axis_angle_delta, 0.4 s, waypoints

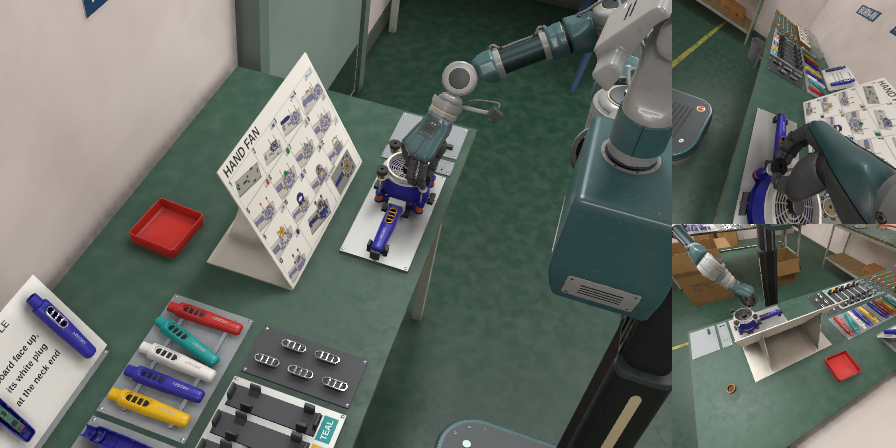R 377 -313 859, -1 -1 -100, 34 94 -1, 17, tips 15 29 124, 24 62 125, 6 60 125, -10 43 56, -22 42 51. Base. Camera 181 906 1963, 21 -66 -72, -94 -35 5

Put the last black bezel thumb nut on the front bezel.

position: -0.1 -0.2 -0.1; rotation: 0.01 0.01 -1.00 7.5; gripper: 0.3; thumb: 0.1 1.3 -0.4; index: -0.1 -0.7 -0.2; middle: 0.0 -0.5 -0.2; ring: 0.0 -0.1 0.0; little: 0.1 0.0 0.0
base: 0.0 0.1 0.0
